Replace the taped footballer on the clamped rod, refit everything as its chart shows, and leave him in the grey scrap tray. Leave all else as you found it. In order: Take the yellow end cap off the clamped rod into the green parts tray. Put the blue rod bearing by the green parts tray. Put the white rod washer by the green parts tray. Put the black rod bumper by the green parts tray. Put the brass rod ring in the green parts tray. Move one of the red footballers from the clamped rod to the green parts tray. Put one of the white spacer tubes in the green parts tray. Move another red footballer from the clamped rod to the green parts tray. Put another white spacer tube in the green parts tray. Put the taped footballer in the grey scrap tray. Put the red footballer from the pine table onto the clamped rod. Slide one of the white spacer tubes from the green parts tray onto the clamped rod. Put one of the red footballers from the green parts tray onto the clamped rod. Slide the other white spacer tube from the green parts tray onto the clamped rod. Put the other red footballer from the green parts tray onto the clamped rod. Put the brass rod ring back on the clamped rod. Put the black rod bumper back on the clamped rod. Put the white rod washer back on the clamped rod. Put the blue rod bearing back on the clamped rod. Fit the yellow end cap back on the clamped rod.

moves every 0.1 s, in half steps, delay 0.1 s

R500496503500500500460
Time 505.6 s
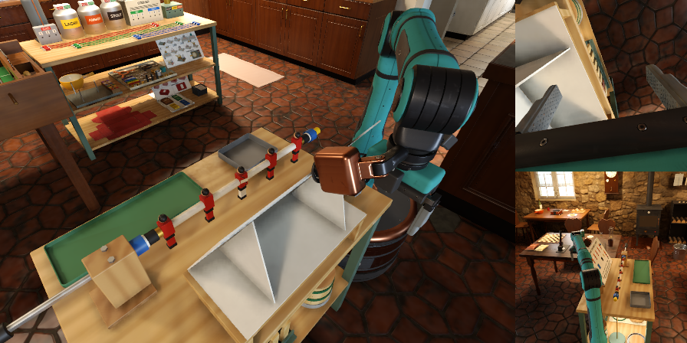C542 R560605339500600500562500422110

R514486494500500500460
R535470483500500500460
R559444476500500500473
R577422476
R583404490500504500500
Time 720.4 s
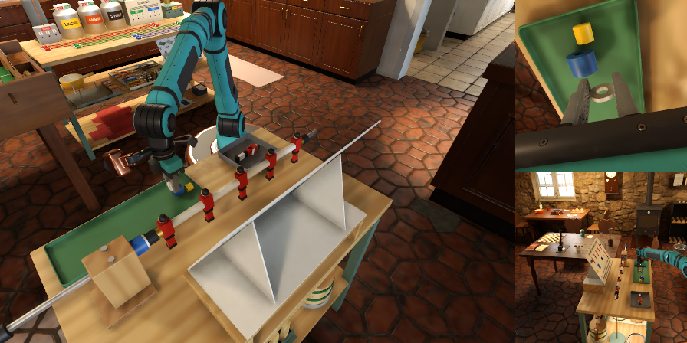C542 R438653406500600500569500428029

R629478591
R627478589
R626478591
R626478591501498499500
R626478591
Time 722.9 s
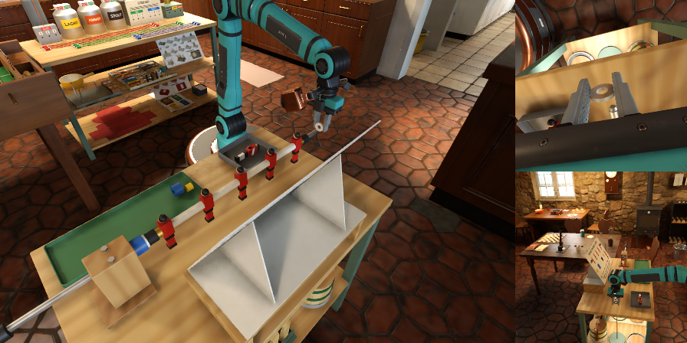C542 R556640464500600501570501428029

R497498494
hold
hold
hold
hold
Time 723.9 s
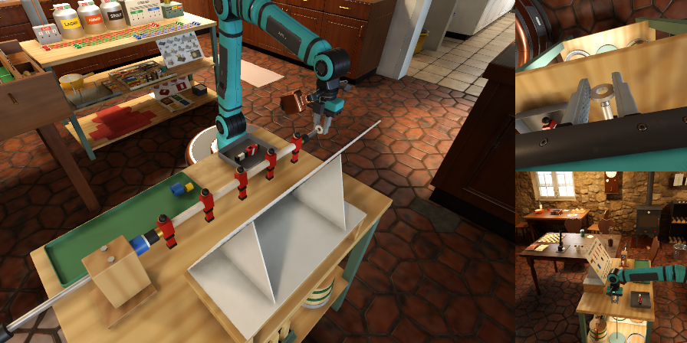C542 R555640461500600500570500428029

hold
R487498493
R477498484
R464498469
R453496459
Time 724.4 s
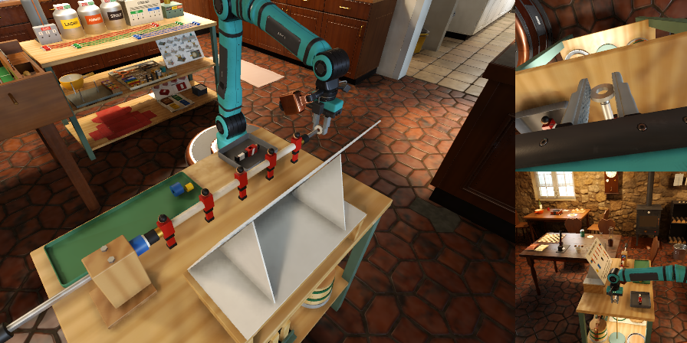C542 R554640460500600500570500428029

R449496452499500501500
R448496453
R453498459
R464498469
R477498481
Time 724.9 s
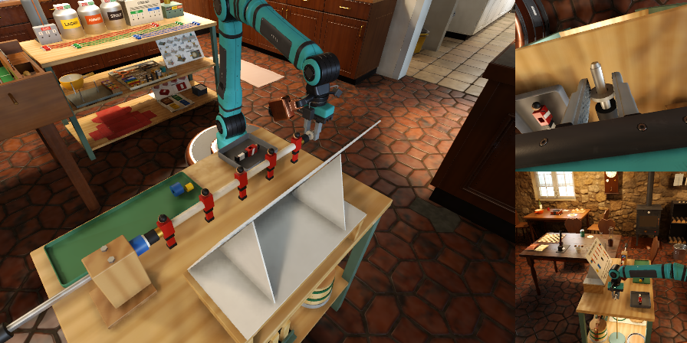C542 R545640451500600500570500428029

R488496492
hold
hold
R496496502500500500533
hold
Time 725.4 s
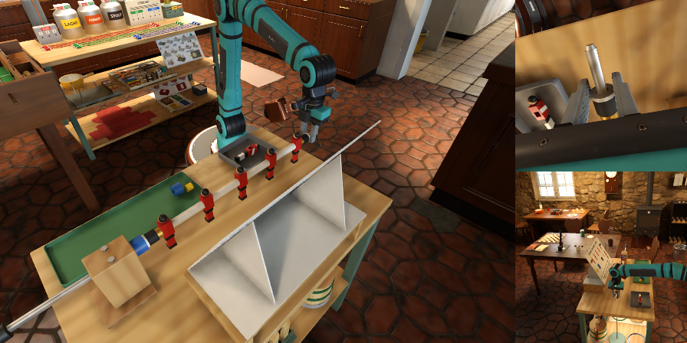C542 R542640449500600500570500428029

hold
R499498501
R499492501
R499464501
R499428501
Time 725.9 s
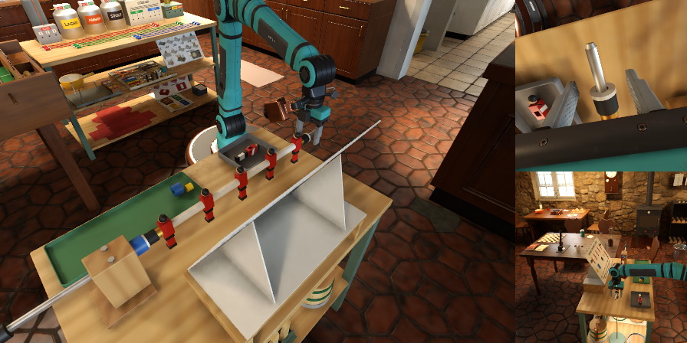C542 R542640449500600500570500428062

R494394500
R481380496
R454400484
R423430474
R393464462
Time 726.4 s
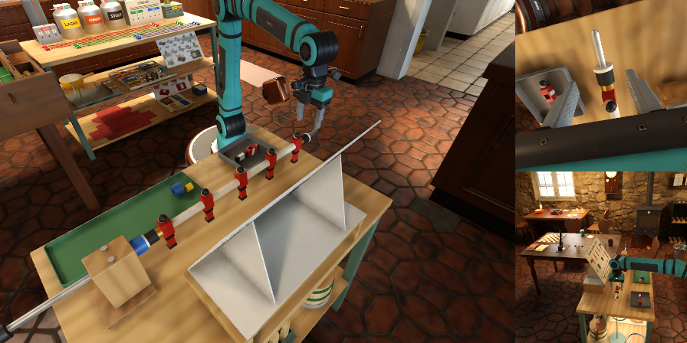C542 R539622448500600500570500428062

R370488454
R358498452
R354504451
R354510451
R354516451
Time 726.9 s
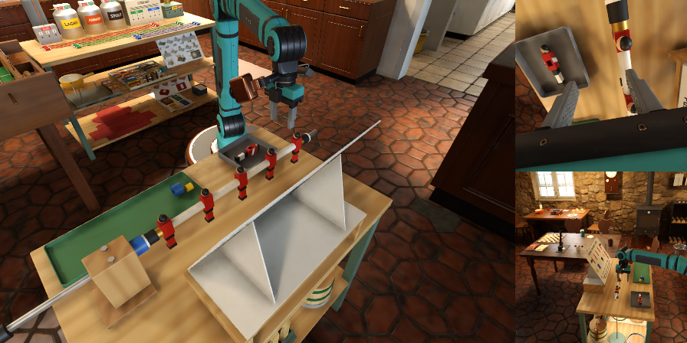C542 R516619439500600500570500428062

R356524449
R357532451
R360542451
R361552452
R366562453
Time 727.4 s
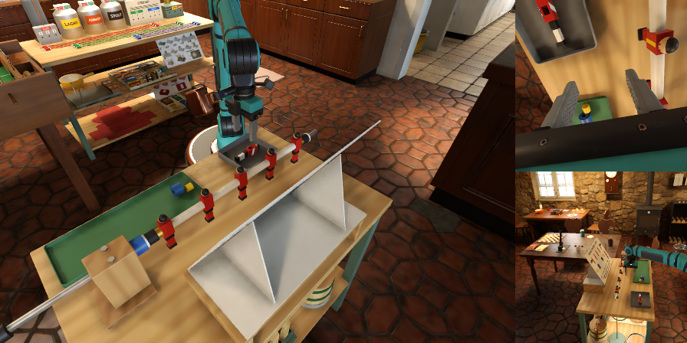C542 R487624429500600500570500428062

R370568454
R373574454
R374578456
R376578457
R378576457
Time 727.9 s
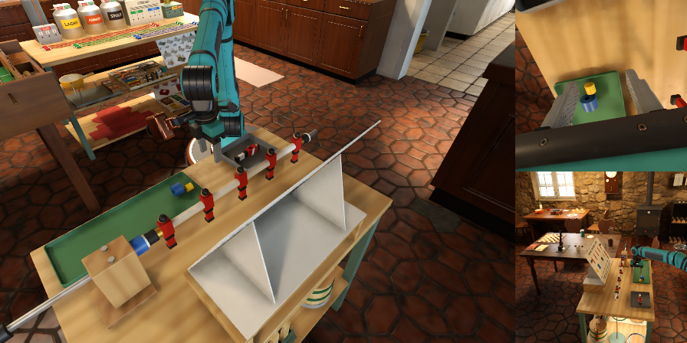C542 R461637419500600500570500428062

R388570461
R401562465499502501500
R423548474
R443536482
R467520488
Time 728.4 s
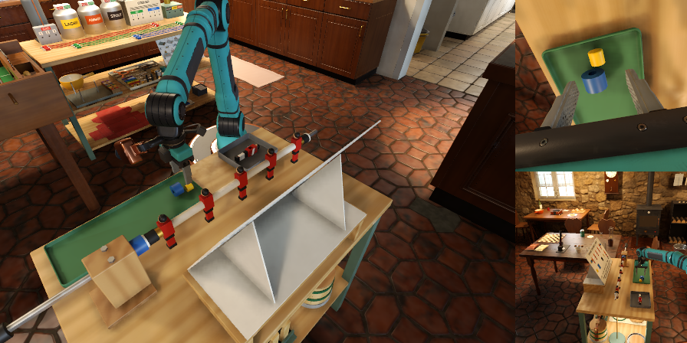C542 R440651412500600500569500428062

hold
R496502499
hold
hold
hold
hold
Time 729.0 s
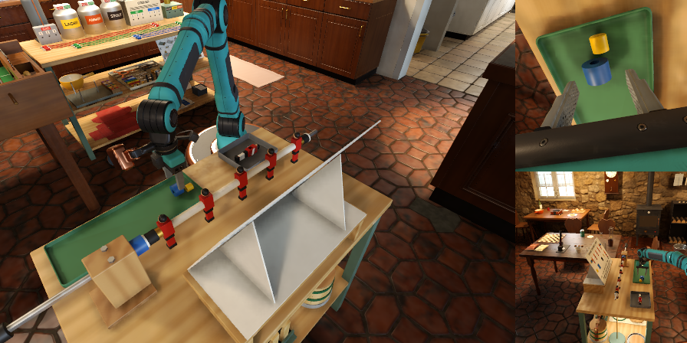C542 R435654410500600500569500428062

R501498501
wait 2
R499512507
R495528511
R495546511
R496552507
R499548504
R500540503
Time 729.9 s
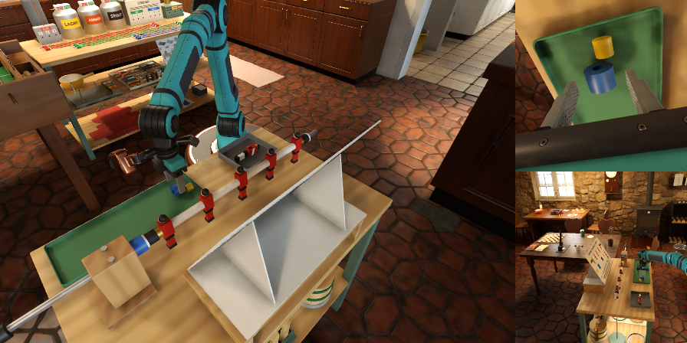C542 R435660411500600500569500428062

R500524503
hold
hold
hold
hold
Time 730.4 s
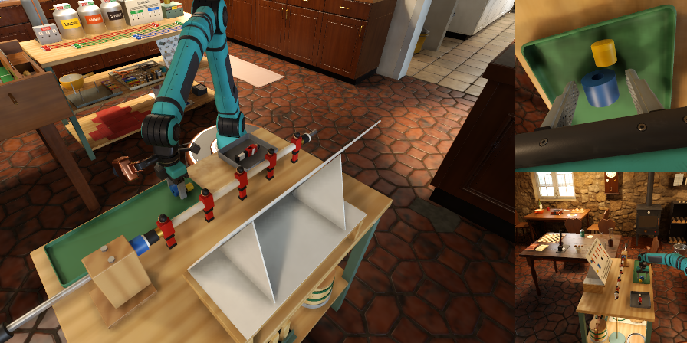C542 R435666412500600500569500428062

R501498501500500500463
hold
hold
hold
R501478501
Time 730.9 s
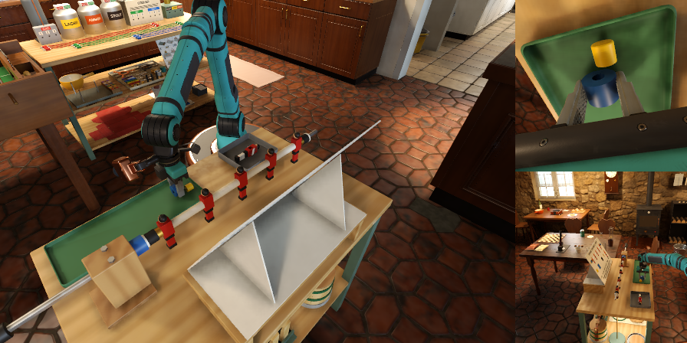C542 R435666412500600500569500428036

R501444501
R514412511
R536394523
R566402540
R596426555
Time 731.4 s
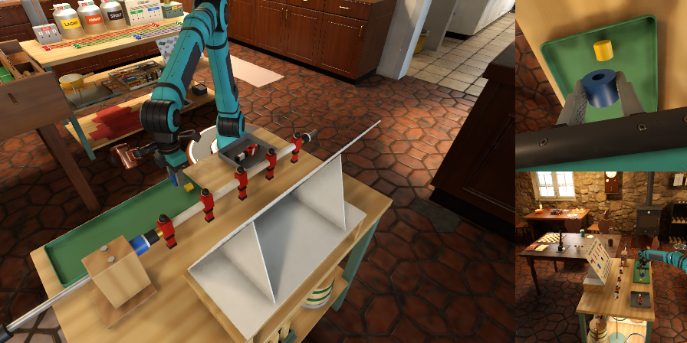C542 R437653413500600500569500428036

R618450567
R630468575
R634476579
R634478579
R634480579
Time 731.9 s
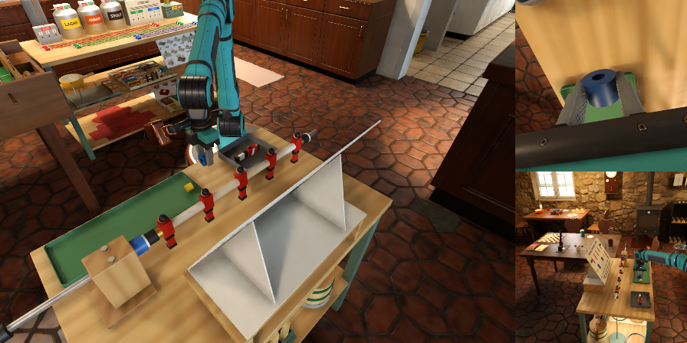C542 R461644426499600500569500428036

R634480579501498499500
R634480579
R634480582
R634480579
R634480579
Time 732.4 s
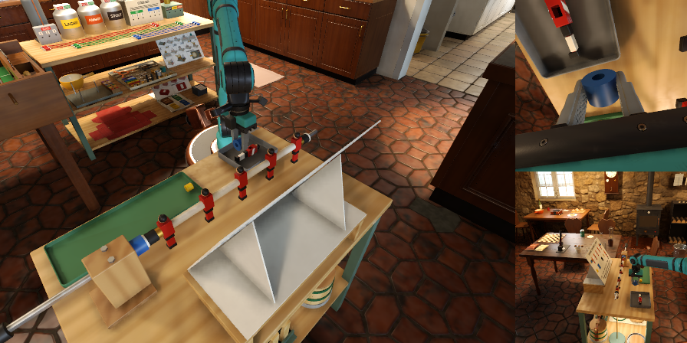C542 R488640442499600500570501428036

R634480579
R634480579
R633480581
R634480579
R634478579
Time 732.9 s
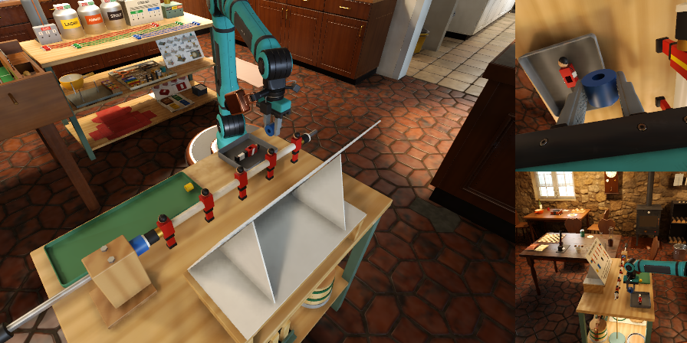C542 R514637457499600500570501428036

R634480579
R634486568
R634496547
R623510512
R607524477
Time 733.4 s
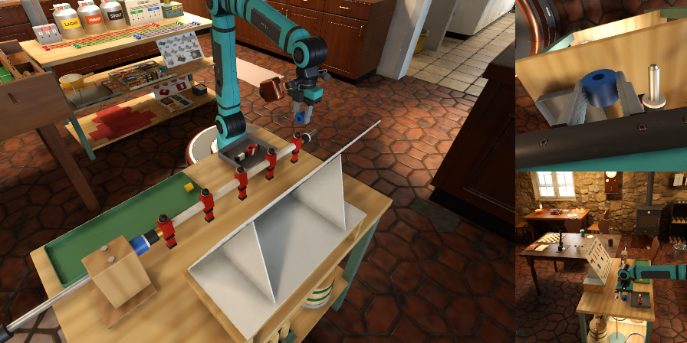C542 R541634470499600500570500428036

R579530457
R557528452
R534520464
R516510480
R507504493499500499500
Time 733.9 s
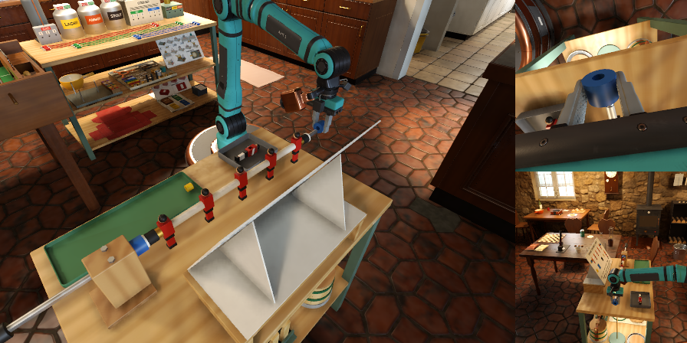C542 R555640462499600501570501428036

hold
R499498501
hold
hold
hold
R496496502
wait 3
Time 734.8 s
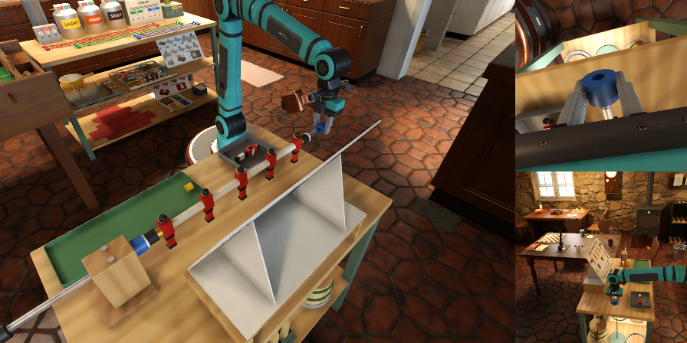C542 R556640462500600500570500428036

hold
R487498493
R477498484
R465498470
R458498463
R453498456
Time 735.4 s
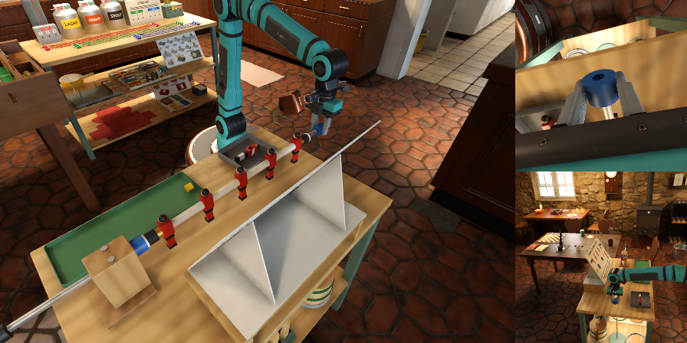C542 R553640459500600500570500428036

R452496458
R458496463
R467496471
R478496482
hold
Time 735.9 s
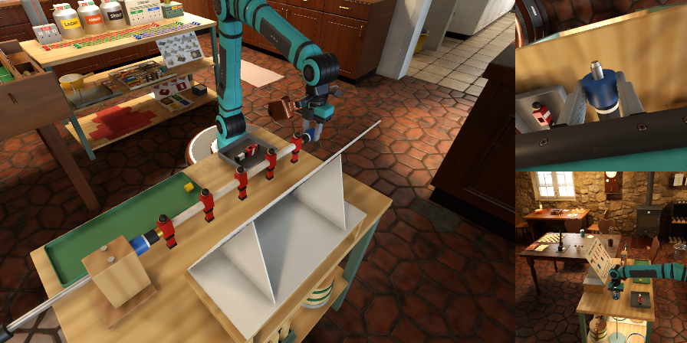C542 R545640451500600500570500428036

hold
hold
R497498500500500500518
hold
hold
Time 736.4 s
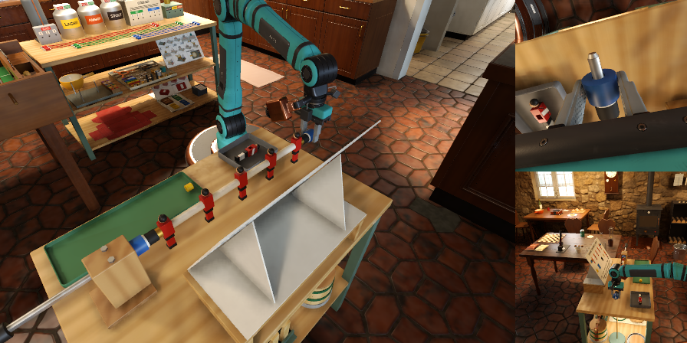C542 R543640450500600500570500428051

hold
R499478504
R497446503
R490414499
R474398492
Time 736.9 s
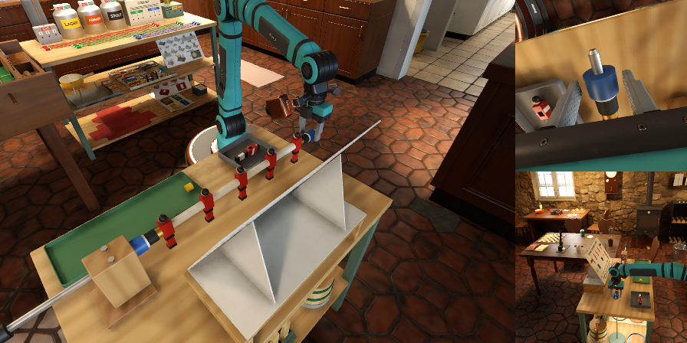C542 R543636450500600500570500428054

R444410483
R409436472
R379462460
R363480453
R356488452
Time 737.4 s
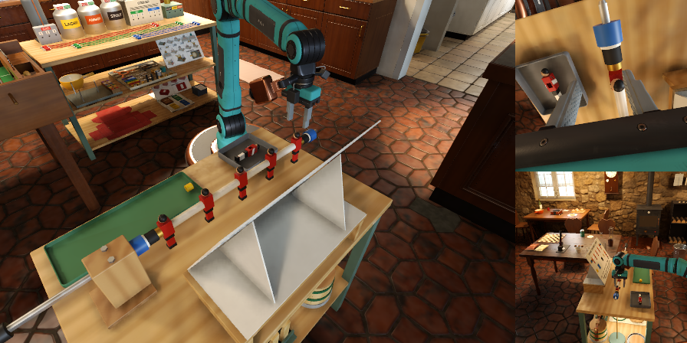C542 R529622445500600500570500428054

R353496452
R351504451499500501500
R353514452
R353528452
R357540453
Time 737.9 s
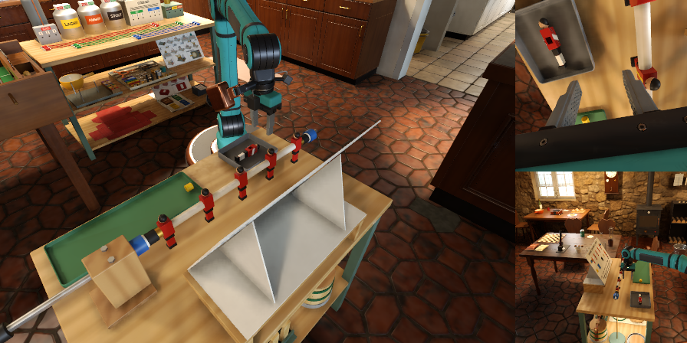C542 R500623435501600500570500428054

R361552455
R366564456499502501500
R370574457
R373580457
R376584460
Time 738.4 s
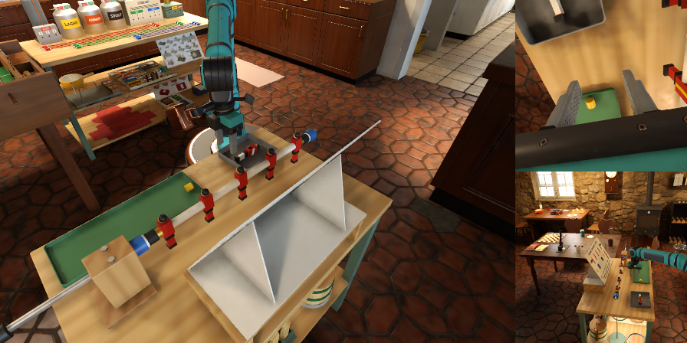C542 R473634426501600500569500428054

R377584458499502501500
R384582463
R396574465
R414560471
R433546478
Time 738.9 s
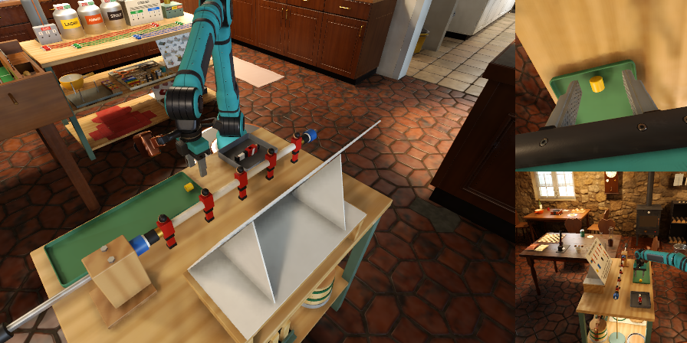C542 R450650418501600500569500427054

R456530486
R474516492
hold
hold
hold
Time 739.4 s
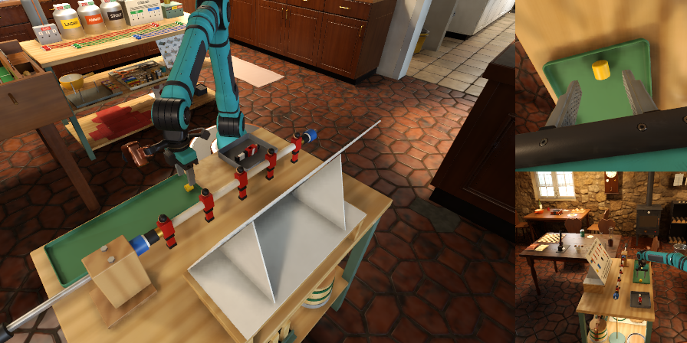C542 R443656416500600500569500427054

hold
hold
hold
R504498501
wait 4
R500516503
R500534503
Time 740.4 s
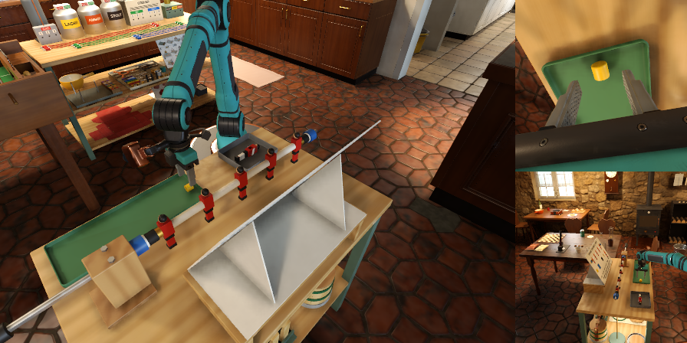C542 R443656415500600500569500427054

R500548503
R501552501
R501544501
R501534501
R500520503
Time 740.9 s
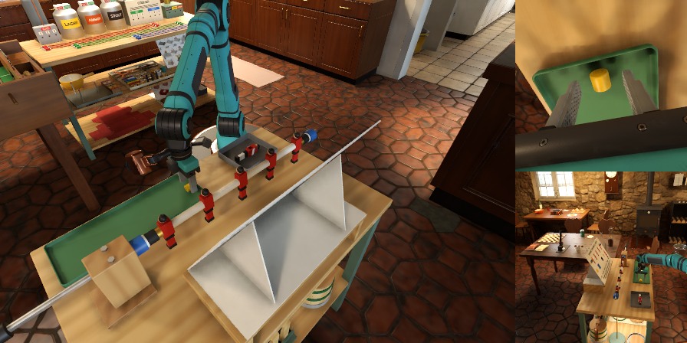C542 R443664415500600500569500427054

hold
hold
hold
hold
R501498501500500500460
R501498501500500500460
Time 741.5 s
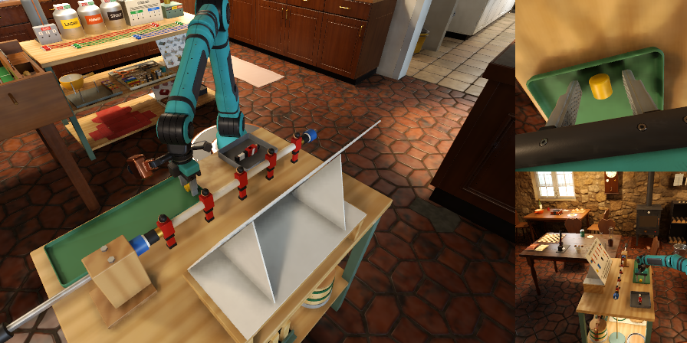C542 R443667416500600500569500427054

R501498501500500500462
hold
hold
hold
R503482503
R506454505
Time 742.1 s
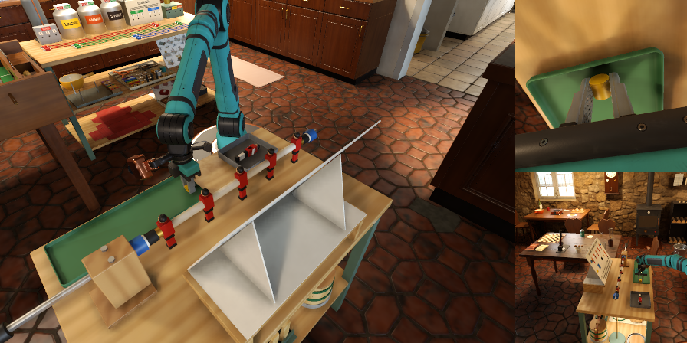C542 R443667416500600500569500427022

R526434516
R555432535
R588444552
R611454566
R625460574500498500500
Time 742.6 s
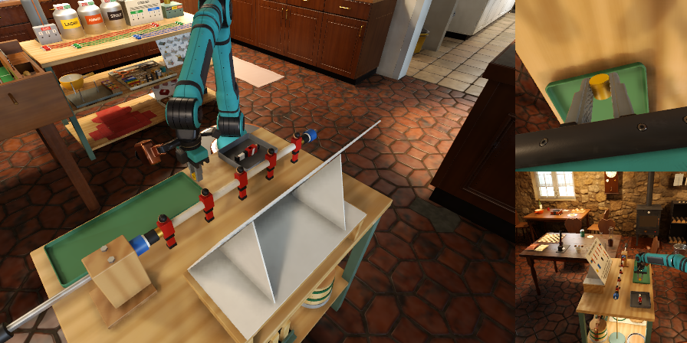C542 R452656421500600500569500427022

R630462578
R631464579
R630464578
R630464578
R630464578
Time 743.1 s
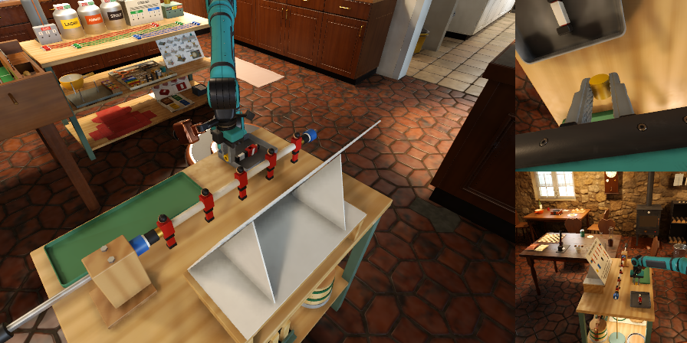C542 R478649436499600499569500428022

R631464579
R631466579
R631466579
R631464579
R630464578501498499500
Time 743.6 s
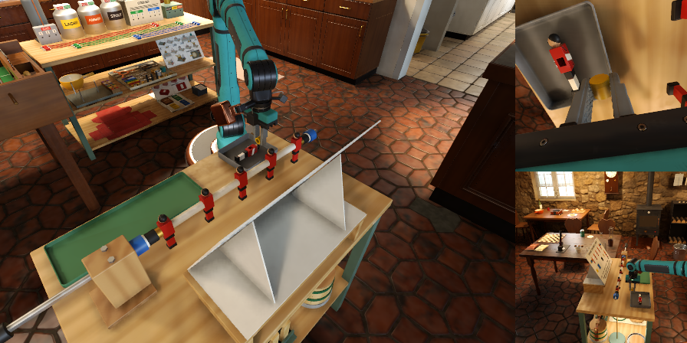C542 R504643451499600499569500428022

R630464578
R630464578
R633464578
R632472567
R632482544
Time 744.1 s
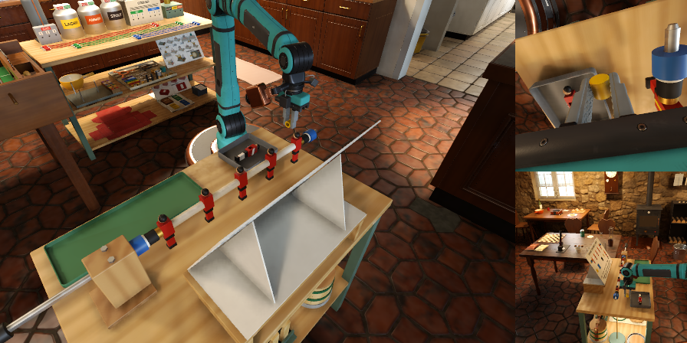C542 R530636466499600499570500428022

R621500512
R604516477
R579528457
R557528452
R534520464
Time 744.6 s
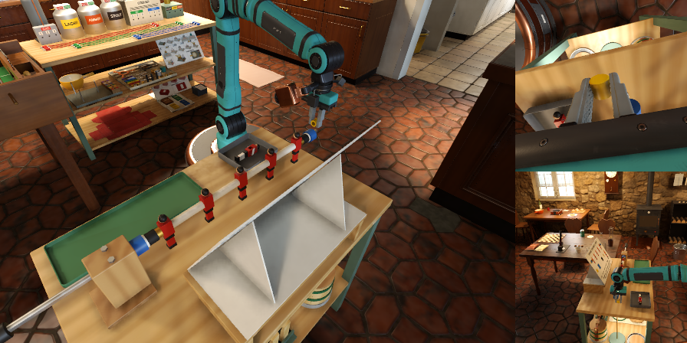C542 R552638465499600500570501428022

R516508480
hold
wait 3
R499498501
R496498502
hold
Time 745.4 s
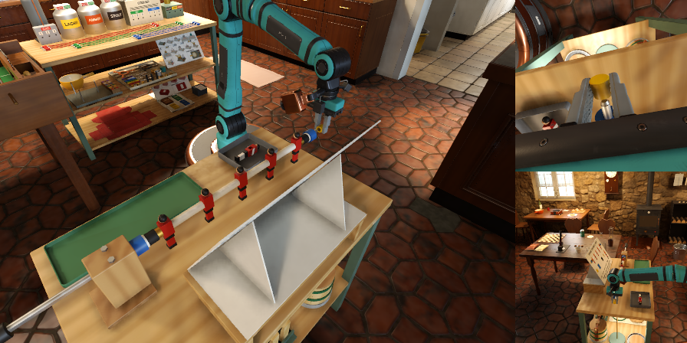C542 R555640461500600500570500428022

hold
hold
hold
R490498493
R481498485
R474498478
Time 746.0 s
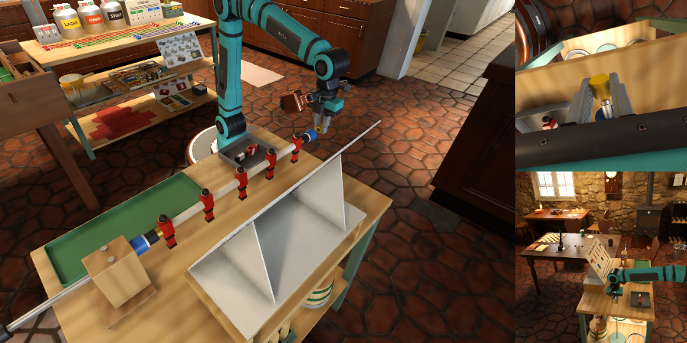C542 R554640461500600500570500428022

R471498475
R472498477
R475498480
R484498488
R488498492
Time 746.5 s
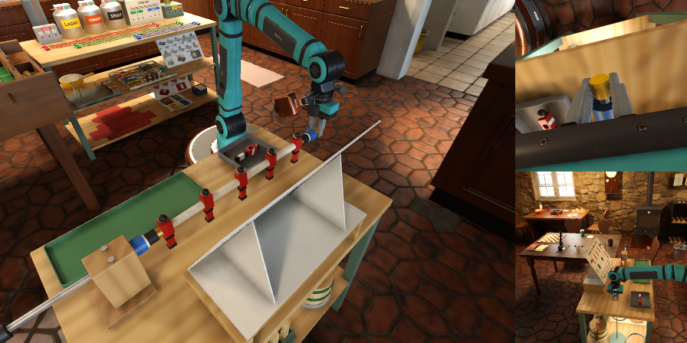C542 R550640456500600501570500428022

hold
hold
R496498499
R502498504
R503498506
hold
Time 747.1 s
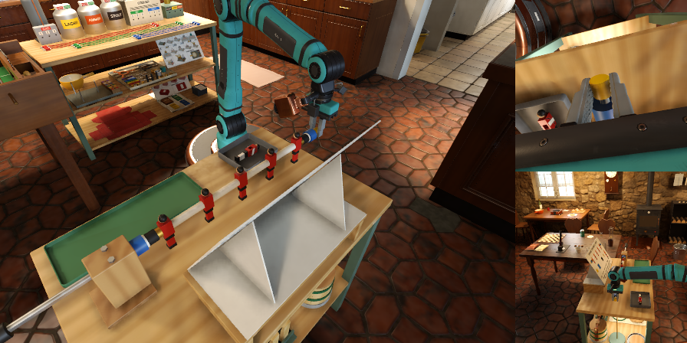C542 R550640456500600501570500428022

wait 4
R499498501
R497498500
hold
R497498500
hold
hold
